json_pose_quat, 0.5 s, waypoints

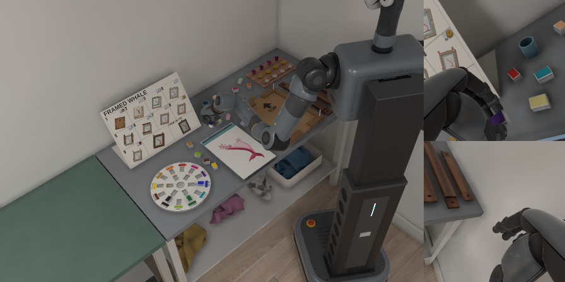R 292 -172 940, 1 1 -100, 92 -39 1, 96, tips 17 -13 122, 29 106 123, 6 107 125, -18 107 121. L 419 579 865, 0 0 -100, -67 -74 0, 15, tips 17 -31 123, 25 -62 125, 6 -62 124, -13 -41 58. Base. Camera -1047 619 2252, 69 -1 -72, -12 -99 -10
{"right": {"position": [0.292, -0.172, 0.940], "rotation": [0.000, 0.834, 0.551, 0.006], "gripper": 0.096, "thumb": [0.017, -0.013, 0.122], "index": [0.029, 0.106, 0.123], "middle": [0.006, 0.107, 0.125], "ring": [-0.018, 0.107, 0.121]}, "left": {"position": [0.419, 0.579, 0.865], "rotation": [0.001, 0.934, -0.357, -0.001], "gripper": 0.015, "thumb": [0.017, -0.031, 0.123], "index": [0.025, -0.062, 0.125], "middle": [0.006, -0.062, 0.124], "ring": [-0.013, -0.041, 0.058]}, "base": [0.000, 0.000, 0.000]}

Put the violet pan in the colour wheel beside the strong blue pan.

{"left": {"position": [0.297, 0.621, 0.867], "rotation": [0.004, 0.889, -0.458, 0.000], "gripper": 0.000, "thumb": [0.019, -0.044, 0.119], "index": [0.024, -0.055, 0.123], "middle": [0.006, -0.055, 0.121], "ring": [-0.013, -0.042, 0.056]}}
